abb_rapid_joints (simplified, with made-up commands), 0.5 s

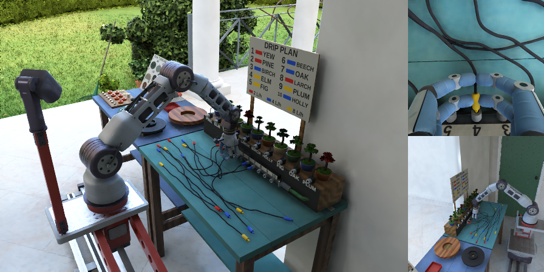R joints 86 49 85 0 45 -84, 322 -644 26, 0 -1 -100, 100 -5 0, 0, tips 19 -7 131, 18 7 131, -18 11 129, -18 -11 130. Torso joints 408. Base. Camera -830 299 915, 73 -50 -46, -56 -83 0
MoveAbsJ [86.5,49.4,85.2,0.0,45.0,-83.7], v10, fine, tool0;
g_MoveTo 0.0;
Set_thumb [18.6,-7.1,131.2];
Set_index [18.4,7.1,130.7];
Set_middle [-18.4,10.6,129.3];
Set_ring [-18.4,-11.4,129.8];
Set_torso [408.1];
Set_base [0.0,0.0,0.0];

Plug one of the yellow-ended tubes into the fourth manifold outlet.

MoveAbsJ [86.6,50.7,82.4,0.0,46.4,-83.7], v30, fine, tool0;
Set_thumb [18.5,9.2,118.5];
Set_index [18.4,-17.0,112.2];
Set_middle [-18.4,-11.2,114.1];
Set_ring [-18.4,10.6,114.4];
